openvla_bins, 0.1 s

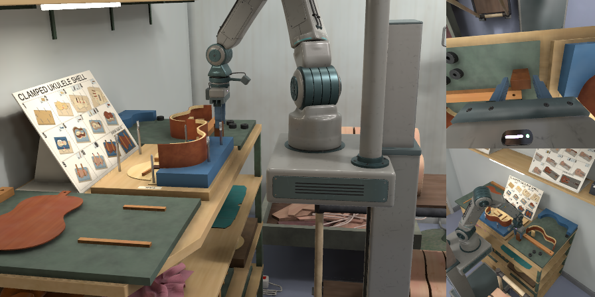R -9 -87 1661, 1 96 29, -19 29 -94, 52. Base. Camera 1346, -4 -96 -28

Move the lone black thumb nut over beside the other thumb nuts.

128 124 127 128 129 129 120 128 128 128
